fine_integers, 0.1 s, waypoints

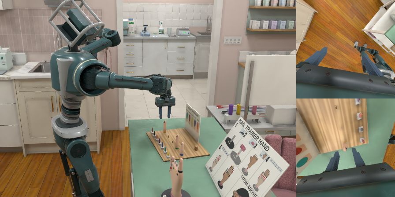R 501 -171 114, 0 0 -100, -97 24 0, 41. L 294 494 377, 0 0 -100, 0 -100 0, 110. Base. Camera -384 -1530 801, 46 82 -33, 87 -49 1
50096,-17124,11404,-19375,24694,29,4052,29419,49413,37656,-31403,19,1,11000,0,0,0

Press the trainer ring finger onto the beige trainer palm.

50113,-17147,11442,-19370,24660,14,4052,29431,49436,37612,-31408,15,1,11000,3,6,2
